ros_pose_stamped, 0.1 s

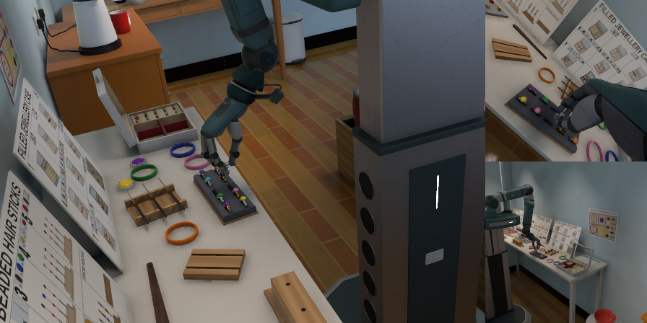R 13 402 83, 0 0 -100, -7 100 0, 7, tips 15 35 125, 24 58 126, 7 58 125. Base. Camera -972 595 615, 86 -20 -47, -29 -95 -14
pose: {position: {x: 0.0131, y: 0.4020, z: 0.0826}, orientation: {x: 0.036, y: -0.999, z: 0.000, w: 0.002}}
gripper: {position: 0.0074}
thumb: {thumb_x: 0.0151, thumb_y: 0.0353, thumb_z: 0.1246}
index: {index_x: 0.0238, index_y: 0.0578, index_z: 0.1256}
middle: {middle_x: 0.0069, middle_y: 0.0577, middle_z: 0.1250}
base: {forward: 0.0000, left: 0.0000, turn_left: 0.000}

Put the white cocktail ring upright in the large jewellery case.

pose: {position: {x: 0.0173, y: 0.4246, z: 0.0834}, orientation: {x: 0.032, y: -0.999, z: 0.001, w: 0.002}}
gripper: {position: 0.0045}
thumb: {thumb_x: 0.0158, thumb_y: 0.0380, thumb_z: 0.1235}
index: {index_x: 0.0235, index_y: 0.0565, index_z: 0.1253}
middle: {middle_x: 0.0068, middle_y: 0.0564, middle_z: 0.1244}
base: {forward: 0.0001, left: 0.0000, turn_left: 0.000}
